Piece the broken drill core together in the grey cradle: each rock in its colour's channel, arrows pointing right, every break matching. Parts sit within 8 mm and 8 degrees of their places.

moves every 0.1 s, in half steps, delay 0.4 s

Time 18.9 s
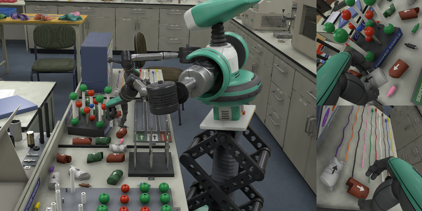C521 R464673785500600500525500597051t515514624i524580625m506580625r490541566l479539559e542619763 L463662636500600500583500444031t516477624i524430625m506430625r490457556l478458551e508601541

L536504530502570499500t501489498
L537502531500570500500t501488497m499506498
L540506532500572500500t501487497
L538504533500572500500i499506498
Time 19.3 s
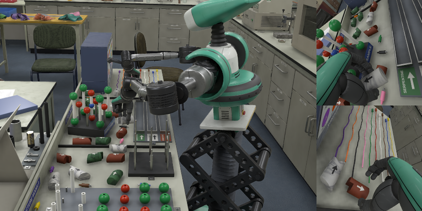C521 R464673785500600500525500597051t515514624i524580625m506580625r490541566l479539559e542619763 L471663643500600500539500408032t515477624i524430625m507430625r490457556l478458551e507601541

L538506533500572500500t501487497m500507498
L538504533500572500500t501486497i499507499
L538506533500572500500t501484497m500508498e444492561
L540506534500572500500t501483496i499508499e445494568
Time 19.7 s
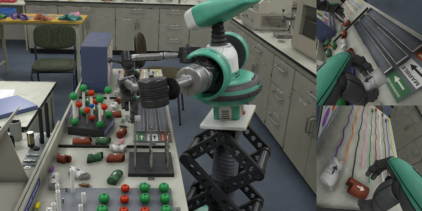C521 R464673785500600500525500597051t515514624i524580625m506580625r490541566l479539559e542619763 L479664649500600500490500401031t516477624i524430625m506430625r490457556l478458551e500598546

L538508536500572500500t501484496e447498571
L538508536502572499500t500486497i500507498m500507498e449502582
L537510534502572499500t500489498i500506499m500506498
L533510532500570500500t500491498i500505499m500505498
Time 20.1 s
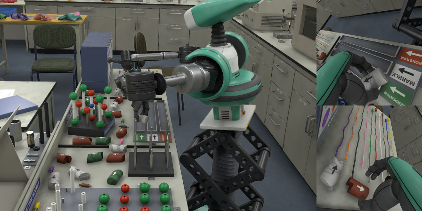C521 R464673785500600500525500597051t515514624i524580625m506580625r490541566l479539559e542619763 L487666656500600500442500418031t516476624i523430626m506430625r490457556l478458551e489597557

L527510529500566500500
L524510525500556500500t500492498i499504499e477504575
L516508518501542502500m500504499
L508504512501526502500t501491498
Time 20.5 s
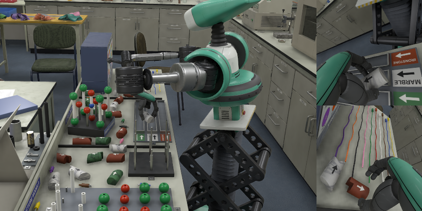C521 R464673785500600500525500597051t515514624i524580625m506580625r490541566l479539559e542619763 L494667662500600500413500452031t515476624i524430625m506430626r490457556l478458551e479597573

L503502503500512500500t501488498i500505499m500506499
Lt501486497i500506499m500507498
hold
Lt501487497
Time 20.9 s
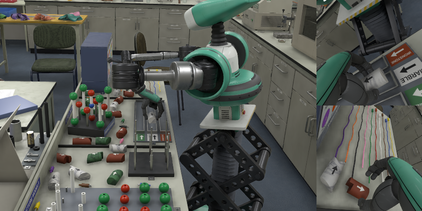C521 R464673786500600500525500597051t515514624i524580625m506580625r490541566l479539559e542618763 L499670668500600501400500492032t515477624i523430625m506430625r490457556l478458551e474599588

R500504500 L503504500499500498500t501489498m499506498
R499514498 L503512500499502496500i499505499
R497526500 L502520499498502494500t501490498m499505498
R498532501 L500520500
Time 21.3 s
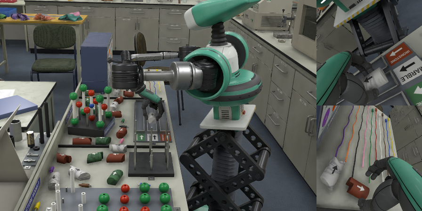C521 R464673785500600500525500597051t515514624i524580625m506580625r490541566l479539559e542618763 L499670668500600500400500495031t515477624i524430626m507430626r490457556l478458551e474599590

R500532500t500506500i500494500m500494500 L502520499t501490498i500504499
R500528500t500510500i500489500m500489500 L502520499i500505499
R502522499t500508500i500497500m500497500r500500499 L500522497t501489498
R502516499t500500501i500499500m500499500r500499500 L502520496t501488498
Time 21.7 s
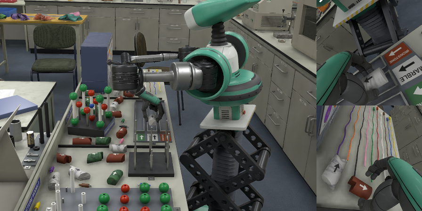C521 R463676785501600500525500597051t515514624i524580625m506580625r490541566l479539559e542619762 L499673668503600499400503496032t515477624i524430626m506430625r490457556l478458551e473601591

R500510500t500502500i500497500m500497500 L500518494t500494499i500503499m500503499
R500504500t500506499i500494499m500495499 L500512494t500501500i499500500m500501500
Rt501519495i499489498m500489497r500500497l500500498 L500506494i500499500m500499500
Rt502525493i499487497m500488496 Lt500501500i500498500m500498500e498492501
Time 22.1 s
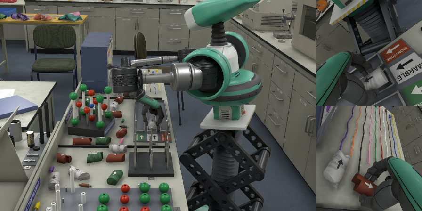C521 R463682785500600500525500597036t515522624i524573625m506573625r490541566l479539559e541622761 L499678668503600499400503496032t516477624i524430626m506430625r490457556l478458551e473604592

Ri499488497r500500497l501500497 L502500499t500501500i500497500m500497500
Ri499488497m499488496r500500497 Lt500503500i500497500m500496500
Rt502522494m499489497r500500497l501501498 Lt500504500i500497500m500497500
Rt502519495i498490498m499490497r500500497l501501498
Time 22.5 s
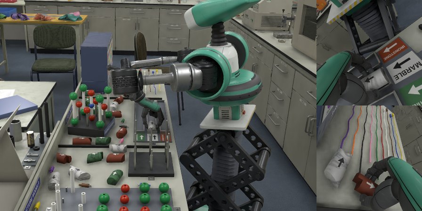C521 R463683785500600500525500597032t515524624i524570625m506570625r490540565l479539558e541622761 L499680667503600499400503496035t515479625i524429626m506430625r490457556l478458551e474605592

Rt502518495i499491498m500491497r500500497l500500498 Lt500501500i500498500m500499500r500502503l500501503
R502496499t502516496i499492498m500492497l500500498 Li500499500m500499500r500501503
Rt501514497i499493499m500493498r500501497l500500498 Lr500502507l501502506
Rt501513497m499494498l500501498 Lr500501504l500501504
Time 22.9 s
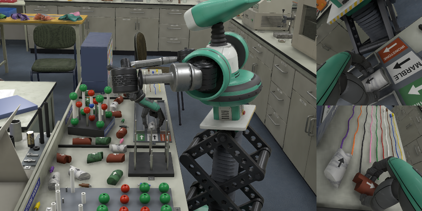C521 R463683785500600500525500597031t515524624i524569625m506570625r490540561l479540555e541622761 L500680667503600499400503496041t515482625i524426626m506426625r490457556l478458551e473604592

Rt501512497 Ll500500502
Ri499494498r499501499l500501499 Lm501500500r500500502l500500502
R500496500t501510498i500495499m500495499l500501499 L500498500
R500484500r500501499 L500486500r500500502
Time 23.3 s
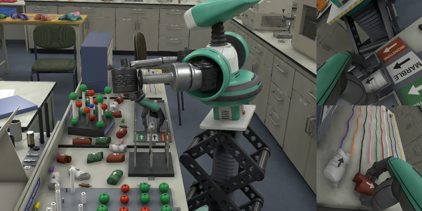C521 R463683785500600500525500597031t515524624i524570625m507570625r490540559l479540553e541622761 L500680667503600499400503496043t515482625i524424626m506425625r490458559l478460554e473604592

R500470500t501513497i500494498m500494498r500502499 L500472500t500502500i500498500m500497500r500500502l501500502
R500456500i499493498 L500458500t500504500i500496500m500495500
R504450499500498500500 L496452495
R513452491500484500500t501514497 L482458473500494500500r500501501
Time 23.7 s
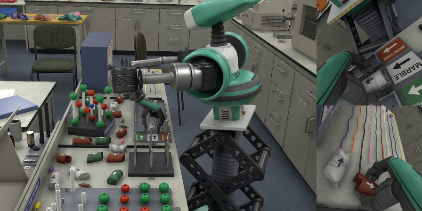C521 R463683785500600500525500597032t515523624i524570625m506570625r490541557l478541551e541622761 L499680667503600499400503496043t515482625i524424626m507425625r490459564l478461558e473604592

R527462482500468500500t501515497i499493499m500493498 L467470446500486500500e518482432
R543470471500452500500t501516497i499492499 L449476415500478500500e532484405
R555472463500440500500 L437480396500474500500e546488387
R560478459499434498500t500515497 L433486384500472500500e556496390
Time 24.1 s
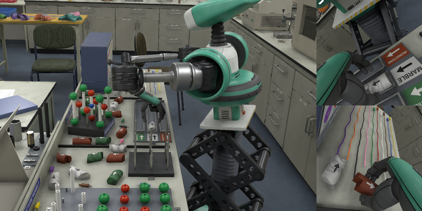C521 R463675785500600500525500597032t515523624i524570625m506570625r490543556l478542551e542619763 L499672666503600499400503496049t515485625i524421626m507421625r490459565l479461559e474601590

R560482459499432498500t500512497i500493498m500494498 L430490384498472501500e560500401
R557486459497432500500t500510498i500495499m500495499 L427494383498472501500e561502417
R558490461497432500500t500508498i500496499m500496499 L427498383498472501500e561504427
R558494461500432500500t501507498i499497499m500497499 L429500382498472501500e554506443
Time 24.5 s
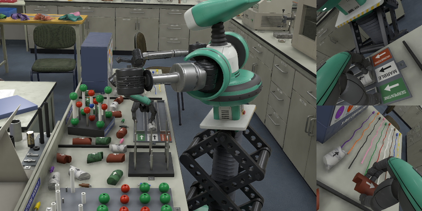C521 R473668779500600501488499599032t515524624i523570626m506570625r490543556l478542551e556616772 L488667649503600500402503480051t515486625i524421625m507420625r490460566l479461559e480598572

R558494461500432500500t501507499 L429500382497472503500
R558496461497434500500r500500501l500500501 L429502382497472503500
R557500462497434500500t501512498i500494499m499494498 L429504382498472501500
R557502462498432501500t501515497i500493499m499493498 L427506383498472501500
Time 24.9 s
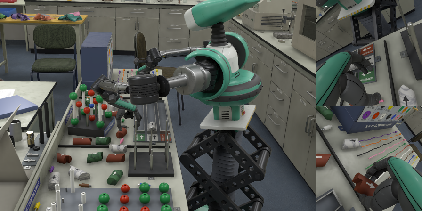C521 R485666771500600501443500582032t515523624i524570626m507570626r490543556l478542551e576612779 L473665625502600501408503461051t515486625i524421625m507420625r490460566l479461559e492599554

R557504462500432500500r500500499l500500499 L427508383498472501500
R554508465499436498500t501514497 L427510383496472501500
R547514468499442498500t501512497m500494498 L427512383497472503500
R537518476497454500500t501511498i499494499 L431518391497474503500e476500518
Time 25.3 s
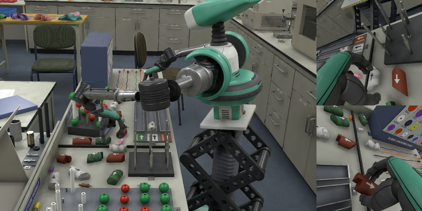C521 R495665763500600501415500553032t515523625i524570625m507570625r490543557l478542552e595606779 L459666605501600502416502445051t515486625i524421625m507420625r490460566l479461559e501600546

R527516482498468501500t500510498i499495499m500495499 L438520403497476503500e464502525
R513510491498484501500t500509498 L448520423497480503500e466504529
Rm500496499 L462520443498486501500
Rt501508499 L478514468
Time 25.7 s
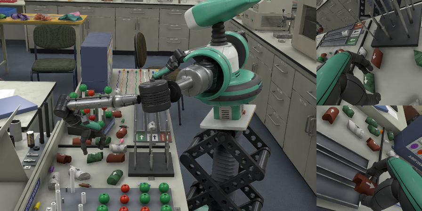C521 R507668755501600501400500506032t515523624i524570626m506570625r490543556l478542551e609600777 L443668578501600501431501428051t515486625i524421625m507420625r490460566l479461559e501601545

Ri500496499r500500501l501500501 L491506489498498501500
hold
hold
Rt500507498i499497499m500497499
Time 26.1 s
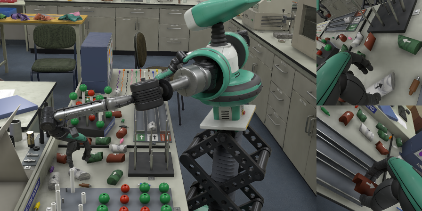C521 R509670753500600500400500495032t515523624i524570626m506570626r490543556l478542551e612599775 L433672564500600501441501420051t515486625i524421625m507420625r490460566l479461559e495602551

Rr500500501l500499501
R502500499t500506498r500499502
Rt501509499i500496500m500496499
Rt501514497i500493499m500494498
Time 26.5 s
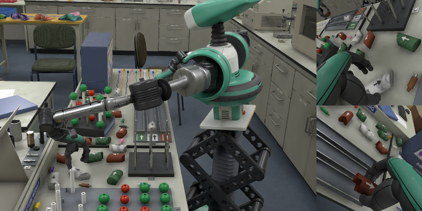C521 R509670753500600500400500495033t515522625i524570625m506570626r490543557l478542552e612599775 L433672564500600501441500419051t515486625i524421625m507420625r490460566l479461559e494603552

R500500500t502519496i499491498m500491497r500501499
Rt501517496m499492497r500501498l501501499
Rt501514497i499493498m499493498
R500502500t501511498i499494499m499495499r499501498l500501499 L500504500
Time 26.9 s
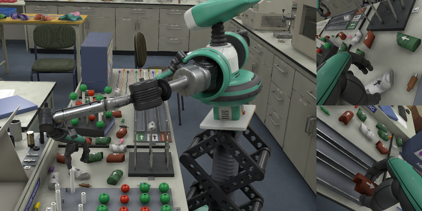C521 R509670753500600500400500495033t515522624i524570625m506570626r490542558l478541553e612599775 L433673564500600500441500419051t515486625i524421625m507420625r490460566l479461559e494603552

R498512501497502500500i500495499 L500514500
R498518501t501510498 L500526500
R498520501498502501500t501509498 L500532500
R500522500i499495499m500496499 L500534500t500494500i500506500m500506500
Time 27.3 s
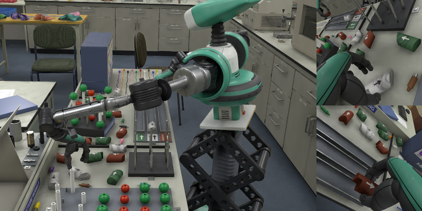C521 R509670753500600500400500495032t515523624i524569625m506570625r490543557l479542552e612599775 L433673564500600500441500419051t515486625i524421625m507420625r490460566l479461559e494603552

R500524500t500508499 L500530500t500489500i500511500m500511500
R501522502i499496499 L500524500t500492499i499504499m500503499
R501520504 L500516500t500499500i500501500m500501500
R500516506t500504499i500498499m500498499 L500510500t500497500i500501500m500503500
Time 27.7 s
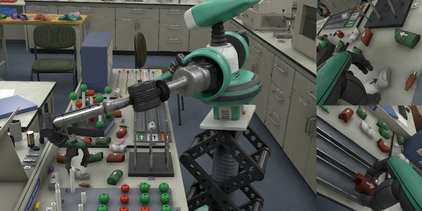C521 R509674753499600499400499497032t515523624i524570626m506570626r489543556l478542551e611600776 L432678564500600501441500419051t515486625i524421625m507420625r490460566l479461559e493604553

R500510506t500500499i501500500m500500501 Lt500491498i500506499m499506499r500500499l500500499
R498504504t500499500i500501500m500501500 Lt502478495i499512498m499511497r500500497l500500497
Rt500499500i500502500m500502500 Lt503471490i498515496m499514495
Rt500499500i499503500m500504500 Lt503473491m500513495r500500497
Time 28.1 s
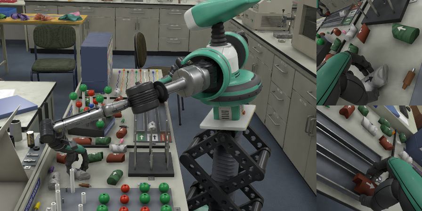C521 R509679754499600499400499497033t515522625i523570626m506570626r489543556l478542551e610601776 L432683564500600501441500419037t515479624i524427625m507426625r490460566l479461559e491607555

R501502502t500498500i500504500m500504500 Lt502474492i498515497m500513496r500500497l501499498
Rt500497500i500504500m500506501 Lt502476493i499514497l501499498
Rt500498500m500504500r500498503l501498503 Lt501479494i499513497m499511497r500500497l501499498
Rt500499500m500502500r500499503l500499503 L502496499t501484496i499509498m500508498r500500497l500500498
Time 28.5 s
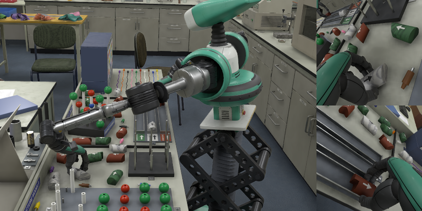C521 R509680754499600499400499497035t515520625i524571625m506570625r489543556l478542551e609601776 L432683564500600501441500419031t515475624i524430625m506430625r490460563l479461557e491607555

R500488500r500498506l501498505 L502486499t501488497i499507498m500506498l500500498
R500474500t500498500i500502500m500502500r500499503 L500472500t501490498i499506499m500505499r500499497l500500498
R500456500t500496500i500504500m500504500r500500502 L500458500t501492498i499505499m500504499l500499498
R498448501i500504500r500500502l500500502 L502448506500498500500t501491498
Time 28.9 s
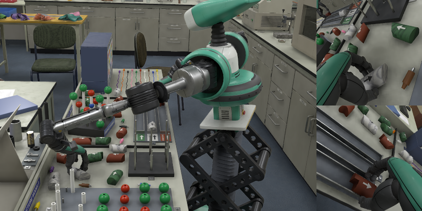C521 R509680755499600499400499497042t515518625i524575625m506575626r489543557l478541552e609601776 L432683564500600501441500419031t515475624i524430625m506430625r490460561l479460555e491607555

R477454504500504500500 L507448523500486500500t501490498m500505498r500499499l500499499
R449462504500508500500r500500502l500500502 L512454548500474500500t501488497i500507498m499506498
R417472505502514499500r500500502 L521458574499460498500t501486497i500508498m499507498r499498499
R396480507502518499500l501500501 L529458593500450500500t501485497i499508498
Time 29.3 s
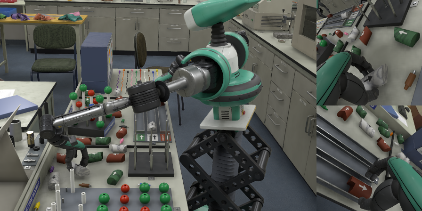C521 R509674755499600499400499497048t515516625i524578625m506579626r490541562l479539557e611600776 L432677563500600500441500419032t515477624i524430626m507429625r490459557l478459552e493605553

R383488508500520500500l501500501e385540513 L537462605502446499500t501483496i499509498m500508498
R380494507501520502500r500499501 L542468608503446500500
R380502507503520500500 L544476610503448500500t501484496
R385510506503520500500 L545484609503448500500
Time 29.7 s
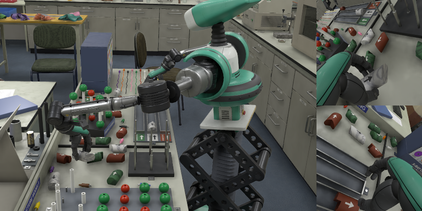C521 R497667756500600499400500504051t515514624i524580625m506580626r490541564l478539559e604603778 L436668574500600499459499409032t515477624i524430625m506430625r490458556l478458551e501602546

R390516507501520502500 L544490607503450500500t501485497i499508499m500507498
R400522506501518502500 L543492606503452500500
R423528505501514502500 L540494600502456499500
R447528506501510502500 L538496591502460499500t501487497i499507498m500506498
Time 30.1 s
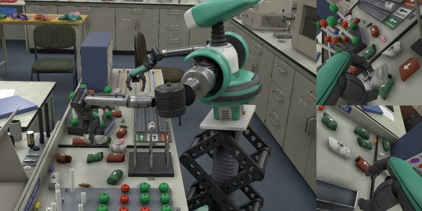C521 R472666758501600499402501517051t515514624i524580625m506580626r490540566l479539559e580611779 L445662596500600499495499400031t515476624i524430625m506430625r490457556l478458551e514602538

R474518504 L536498582501464502500t501490498i499506499m500505499
R493508501 L534498576501466502500t500492499i499505499m500504499
L532500572502468499500i499504499
R501500502 L531500571502470499500t500493499m499504499
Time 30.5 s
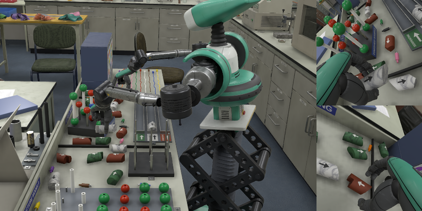C521 R454671759501600500404501528051t515514624i524580625m506580626r490540566l479539559e561616774 L453661617500600500528499404031t515477624i524430626m507430625r490457556l478458551e518602536

L530502569500470500500t501493499i500503499m499503499r500500501
L530502569500470500500t501494499m500502499r500500502l501501501e444492530
L531502571500468500500r500501502l501501502e436486539
L532502572501466502500r500501502e428488554
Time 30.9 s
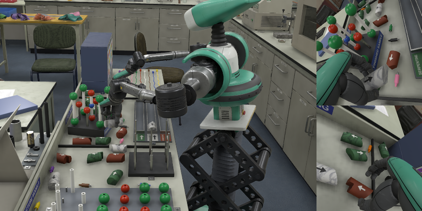C521 R452672759500600500404500530051t515514624i524580625m506580626r490540566l479539559e557618773 L460661632500600500549500413032t515477625i524430626m507430626r490457556l478458551e514602538

L538506578502464499500t501492498i499504499m500504499e416494574
L540506584502462499500t501491498r500499500e407494595
L545508590500458500500i499505499r500499499l500499499
L552512595500452500500t501488498i499506499m499505499r500499498
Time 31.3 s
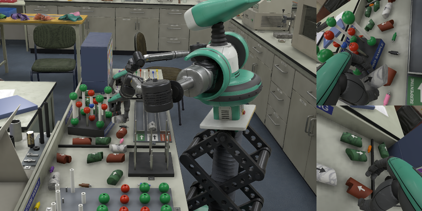C521 R452672759500600500404500530051t515514624i524580625m506580626r490540566l479539559e557617773 L467662646500600500566500425033t515478625i524430625m507429625r490458558l479459553e503600544

L557514598500448500500t501486497i499507499m499506498l500499498
L565516595501444502500
L572518581501444502500t501488497m500506498r500500499e469536679
L576518561500446500500t500489497e491536660
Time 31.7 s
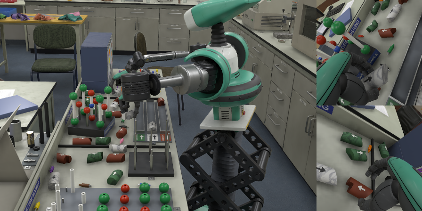C521 R452672759500600500404500530051t515514624i524580625m506580626r490540566l479539559e557618773 L476664663500600500585500447032t515477624i524430625m507430625r490457558l478459553e485599562

L565514534500454500500t500490498i500506499e505520620
L550512510500464500500m500505498e508506577
L527504498500480500500t501489498e506496537
L510500497500492500500r500499499
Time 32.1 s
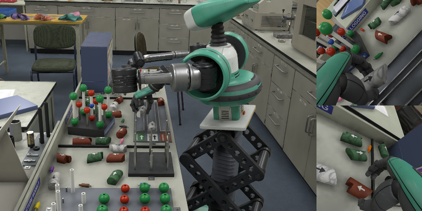C521 R452672759500600500404500530051t515514624i524580625m506580626r490540566l479539559e557618773 L489668681500600500598500483032t515477624i523430626m506430625r490457557l478458551e473606598

hold
hold
R500510500 L496508498503500500500e498496494
R501520502 L496516495508500501500e498492491
